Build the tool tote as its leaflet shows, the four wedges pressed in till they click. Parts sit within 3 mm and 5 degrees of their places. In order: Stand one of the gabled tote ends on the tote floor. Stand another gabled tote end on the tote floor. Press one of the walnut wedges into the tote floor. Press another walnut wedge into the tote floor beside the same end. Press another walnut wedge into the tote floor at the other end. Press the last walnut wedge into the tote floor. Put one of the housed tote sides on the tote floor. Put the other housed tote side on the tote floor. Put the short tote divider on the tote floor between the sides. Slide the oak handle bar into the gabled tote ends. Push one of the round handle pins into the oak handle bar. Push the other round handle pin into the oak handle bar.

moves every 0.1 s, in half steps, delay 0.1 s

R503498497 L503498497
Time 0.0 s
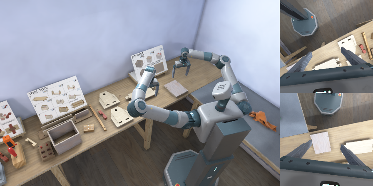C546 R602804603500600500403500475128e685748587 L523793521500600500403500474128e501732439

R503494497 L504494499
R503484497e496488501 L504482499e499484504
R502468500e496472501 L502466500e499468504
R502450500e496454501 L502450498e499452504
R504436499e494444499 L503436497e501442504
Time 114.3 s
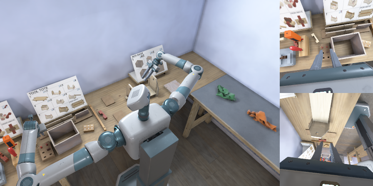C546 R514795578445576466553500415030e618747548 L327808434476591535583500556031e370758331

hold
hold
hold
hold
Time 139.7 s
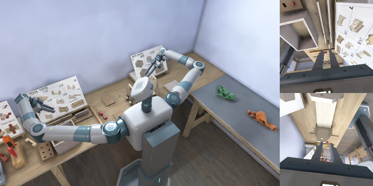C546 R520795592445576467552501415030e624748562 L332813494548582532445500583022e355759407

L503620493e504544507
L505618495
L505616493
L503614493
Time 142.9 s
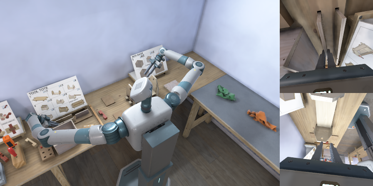C546 R520795592445577467552501415030e624748562 L331860491547582533443500582008e357780412

L502456498
L502428500498498498500
L503406497
L503378497495494495500
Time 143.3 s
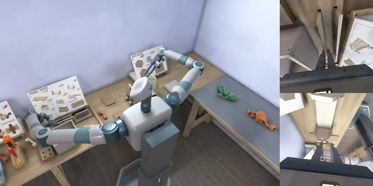C546 R519795592445577467552500415030e624748562 L331853491547582532443500582008e357776410

L503354497490490492500e493436489
L508338500485484489500e492430500
R497496495 L519336504480480486500e494428508
R473490480495500507500 L541350509471472480500
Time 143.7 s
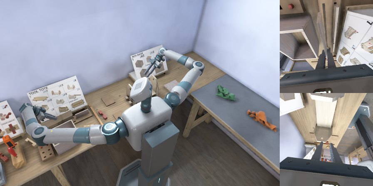C546 R519795592445577467552500415030e624748562 L331830491548582531438507578008e355766407

R446482461491500514500 L563370516461462474500
R425476447486500522500 L583396524454454469500
R415472443485500524500 L593418530452452468500
R413470442485500524500e471502519 L599434531451450466500
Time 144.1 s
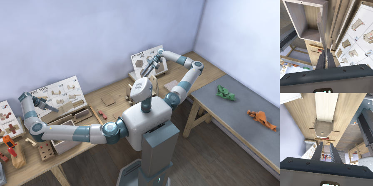C546 R511792586439570463552500415030e623748563 L341810495553581524425532559008e355757408

R413468440485498524500 L602442532451450466500e502476526
R413470440485498524500 L602444532451450466500e502478526
R413470440485500526500 L600442533451450466500e503476524
R414470439485500526500 L598442533451450466500e503480524
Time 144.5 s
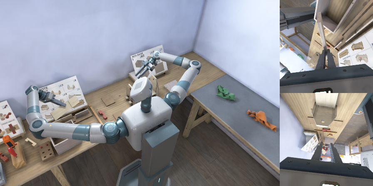C546 R494787576430557456553500415030e617749566 L359799501563576518422560519008e355752412

R415468441485500526500 L598442535451448466500e501482524
R415468441485500524500 L601444537451450466500e502484520
R415468441485500524500e454528525 L601446537451448466500e502484516
R415470441485500524500e452548525 L599450537451450466500e503484514
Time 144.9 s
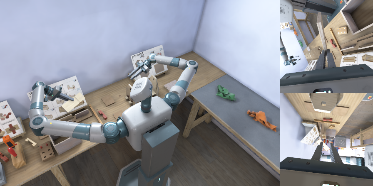C546 R481783568424545453553500415030e613751569 L373791506570569517433572484008e355749414

R415470441483500524500e448564526 L599454539451448466500e502486516
R415468441483500526500e444572525 L600460543451448466500e501490514
R415468441483500526500e439578522 L603464546451448466500e502488518
R417468441485500526500e435586519 L601472549451448466500e502500516
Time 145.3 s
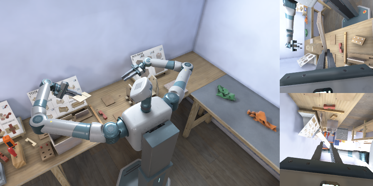C546 R467778558419530449553500415030e606759573 L390784513577561521457573446008e355746415

R422470446485500524500e432586515 L601476549451448466500e500512518
R444478461489500517500e449566510 L602482551451448466500e500526518
R470486478 L602484551453448465500e499534523
L602486553453448465500e501526520
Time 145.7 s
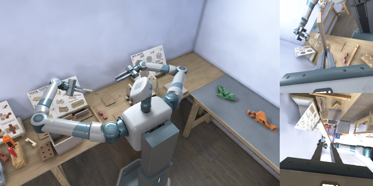C546 R455774551417517447554500416030e596771575 L406781522580553528489558419008e356747417

L602486553453448465500e501522524
L602486553451448466500e503516530
L601486555452448468500
L596488552454450467500
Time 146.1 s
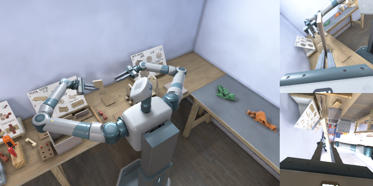C546 R454774550417516447554500416030e595773575 L423779531580547537524532408008e356750420

L587490550458454470500
L570492537468462476500e508488537
L551492527478472483500e507492529
L528494514488484491500e504498520
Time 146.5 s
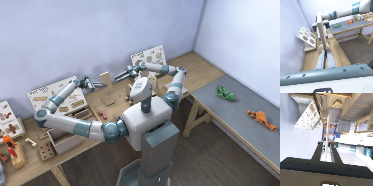C546 R454774550417516447554500416030e595773575 L436778538577545546549505413008e357747426

Le503500514
L504498499
hold
L502498498
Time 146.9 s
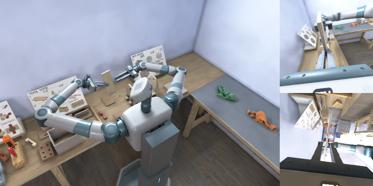C546 R454774550417516447554500416030e595773575 L439777540576544548553500415008e357746428

hold
R496500493
R484502483500502502500e484516502
R471504474e470520505
R458506467e457520508
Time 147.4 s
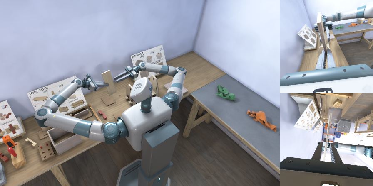C546 R452774548416515448553500415030e593775576 L439777540576544548553500415008e357746428

R451508464
R446508461
R454508467
R468504476
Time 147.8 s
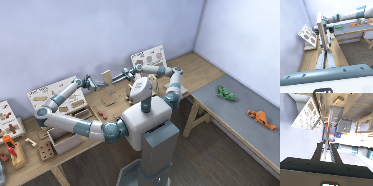C546 R445776544416515448553500415030e587776577 L439777540576544548553500415008e357746428

R485502487
R494500493
R499498496500500500470
hold
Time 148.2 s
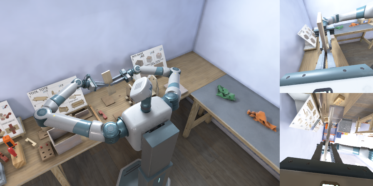C546 R441776542416515448553500415030e583776578 L439777540576544548553500415008e357746428

R502498498
hold
L502498498500500500516
hold
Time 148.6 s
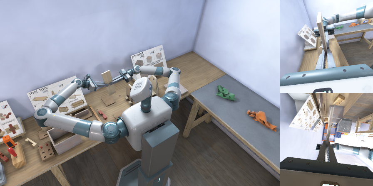C546 R441776541416515448553500415008e583776578 L439777540576544548553500415008e357746428

R502498498
hold
L492494492
L475484481
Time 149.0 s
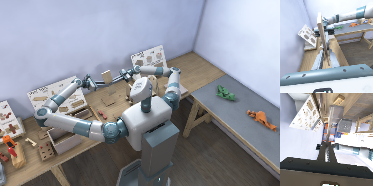C546 R441776541416515448553500415008e583776578 L439777540576544548553500415024e357746428

L456476471503502503500
L443472466508506508500
R515504505508500490500 L439480467517512521500
R543518519520500469500 L437494473528520535500
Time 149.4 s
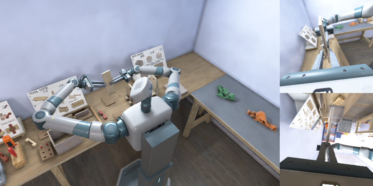C546 R441776541416515448553500415008e582776578 L432774536575545548552504415024e356746423

R572530535532500452500e534372507 L438504481537526547500
R589538548540500440500 L439510485543530552500
R595540550541500435500 L440510487543530554500
R598540552542500433500 L438512489543530554500
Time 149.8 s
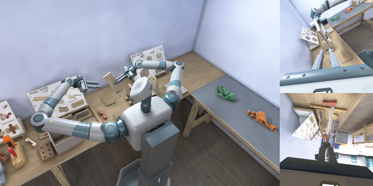C546 R452781547424544452553501415008e588760579 L421774533570553548535533412024e356746418

R599538556542500433500e497398495 L436514490543530554500
R601538557542500433500e484402493 L436514488543532554500
R608538560542500433500 L433514486543532554500e499504476
R619538563543500435500 L431514483541534554500e499504476
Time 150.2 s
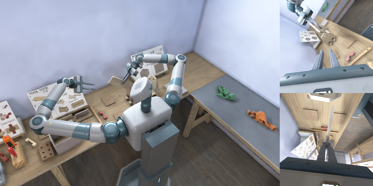C546 R468788556447578467553500415008e589743578 L410777531561561551505560421024e355747414

R628540565540500440500 L428516479539538553500e499508476
R634540568533500447500 L425518478537542553500e498514484
R638544567527500455500 L419522475532546550500e499514486
R638544565519500465500 L413526470528550549500
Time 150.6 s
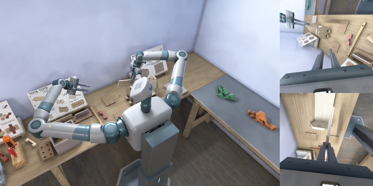C546 R491796568478597487553501415008e591732575 L396780528553567552465573442024e355749409

R635548564517500474500 L408530464521554549500
R635548562514498478500 L404534456517558547500
R622552557512498481500 L399538451508560545500
R599560549509500484500 L394540448504562544500
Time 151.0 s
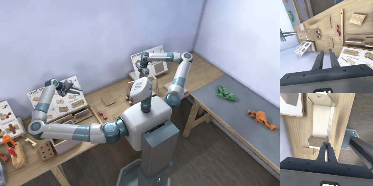C546 R510803578491599495553501415008e600735573 L382785523549574546435566463024e355751408

R566568538506500488500e527526492 L392542447500562543500e500492535
R535578529 L389544445498562544500e502486536
R515570519 L387542444498562544500
R506554507 L387540444498562544500
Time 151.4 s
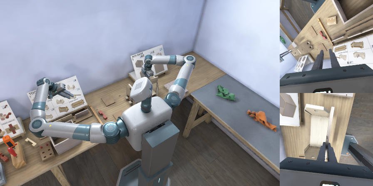C546 R521814584497600498553500415008e607740571 L364792514544585530413548491024e355751412

R502534502 L387540444498564544500
L385540444496564546500
R502504498 L386544448496564546500
L389550451498564546500e500498516
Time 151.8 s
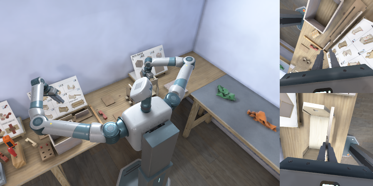C546 R521820585497600498553500416008e607743571 L345799505530594516406526524024e355750415

L394564458497564542500e501506512
L404582464497566540500e500516508
L423606478496564536497e499534515
L452630495494560528500e501548524
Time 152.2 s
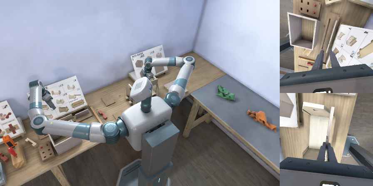C546 R521821585497600498554500416008e607743571 L328810499512599507418506557024e355751416

L477646509495552522500e503556530
L496654517493546516500e505558540
L502646516494534512500
L505630511497522507500
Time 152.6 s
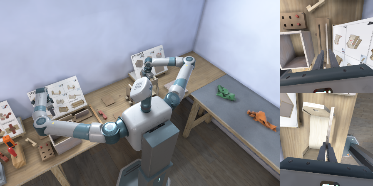C546 R521821585497600498553500416008e607743571 L324834500502600501438501578021e355759420

L503604503
L502574502
L502546498
hold
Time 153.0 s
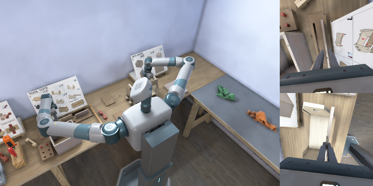C546 R521820585497600498554500416008e607743571 L324851501500600500444500583021e356767424

hold
L502500500
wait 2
R502504498
R504510499
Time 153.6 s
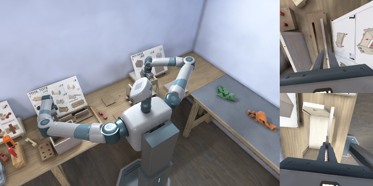C546 R521821585497600498554500416008e607743571 L324853501500600500443500582021e357769424

R506516499502500500500
R506516499
R506510499
R506504501
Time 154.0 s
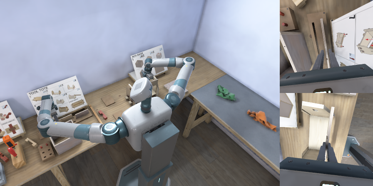C546 R522823585497600498554500416008e607744571 L324853501500600500443500582021e357769424

R507500503
R507500503
R504502501
R502506498502500498500
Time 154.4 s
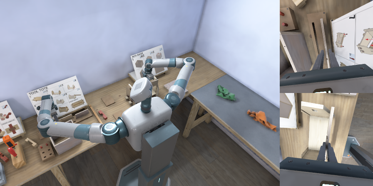C546 R522824586497600499554500416008e608745571 L324853501500600500443500582021e357769424

R500508498503500495500
R499508496505500495500
R498504498503500495500
R498502498
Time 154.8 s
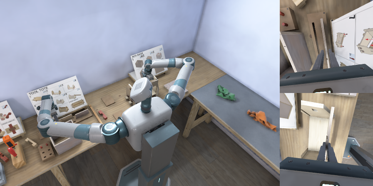C546 R522825586499600500553500415008e606745571 L324853501500600500443500582021e357769424

R498500500
R498500500
R500502500
R500504498
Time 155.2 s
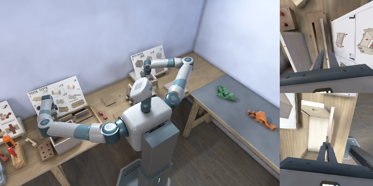C546 R522826586500600500553500415008e605745572 L324853501500600500443500582021e357769424

R500508498
R502508498
R502508498
R502506498
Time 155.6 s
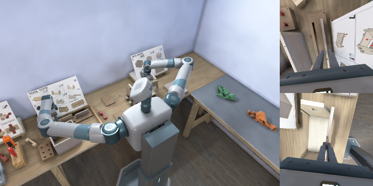C546 R522827586500600500553500415008e605745572 L324853501500600500443500582021e357769424

R502504498
hold
hold
hold
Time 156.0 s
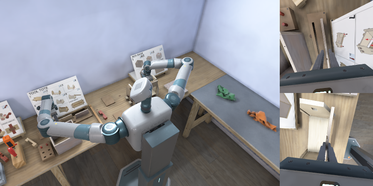C546 R522828586500600500553500416008e605746572 L324853501500600500443500582021e357769424

R502518498e493500504 L502506498
R502538498 L501514496
R502556498 L501524496
R502560500 L500530498
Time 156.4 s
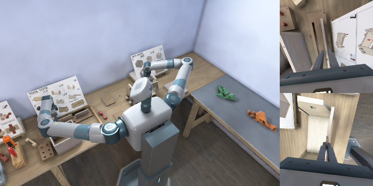C546 R522832586500600500554500416008e604746573 L324855501500600500443500582021e357769424

R502562498 L500534500
R502562500 L502536500
R502562498 L502536498
R502560498 L502534498
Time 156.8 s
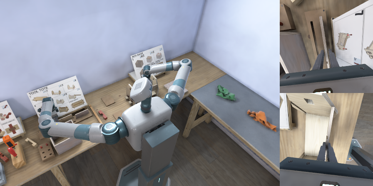C546 R522843586500600500554500416008e603750574 L324861501500600500443500582021e357772425

R502560498 L502528498
R502558500e483522508 L502518498
R502544498 L502508498
R502526498
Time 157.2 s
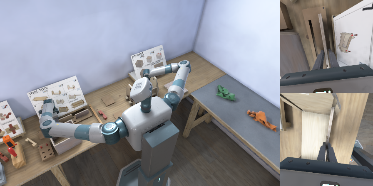C546 R522854586500600500553500416008e601756575 L323865501500600500443500582021e358774426

R502514498
R502506500500500500514 L502498498500500500479
R502504500
hold
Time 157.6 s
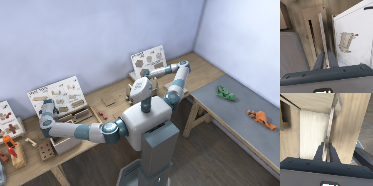C546 R522856586500600500553500416022e600756575 L324866501500600500443500582009e358774426

R500500498
R500494498 L502496500
R502468498 L502478498
R502440498 L502456498
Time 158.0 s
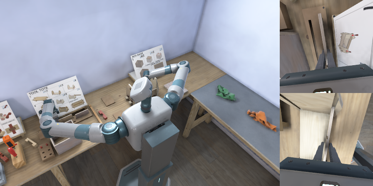C546 R522856586500600500554500416022e600756575 L324866501500600500443500582008e358774426

R502410500 L502430498
R503392497e513454493 L503410497e493458495
R503370497e514444491 L502384500e493446495
R502350498500500500500e514438489 L502360500e493436497
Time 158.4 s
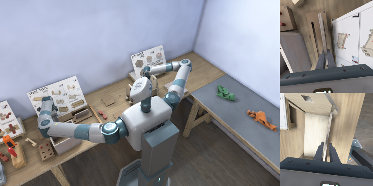C546 R522842586500600500554500416022e603752574 L324855501500600500443500582008e357770424

R500338498498500502500e515440486 L502344500e498432498
R498336498494500508500e519448485 L509338502
R492352500483500524500e538466477 L525344513
R484374504471500544510e553492472 L548360530500502498500
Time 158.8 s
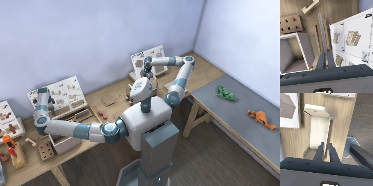C546 R521813586495600498553501415022e608740570 L324827502500600501443499582008e356756421

R479404507462500558500e561518470 L582400553
R476426512457500565500e557534473 L609438576
R476442512458500567500e548542477 L627472588
R476450514459500565500e537538481 L634490593
